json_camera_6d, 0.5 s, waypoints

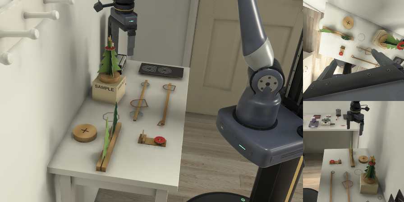R -101 -193 1319, -8 85 52, -50 -48 72, 110. Base. Camera 867, 8 -85 -52
{"arm": {"position": [-0.101, -0.193, 1.319], "rotation": [-0.864, 0.203, -0.460, -0.497, -0.482, 0.722], "gripper": 0.110}, "base": [0.000, 0.000, 0.000]}

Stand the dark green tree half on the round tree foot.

{"arm": {"position": [-0.100, -0.194, 1.320], "rotation": [-0.864, 0.201, -0.461, -0.497, -0.481, 0.722], "gripper": 0.110}, "base": [0.011, 0.005, 0.000]}
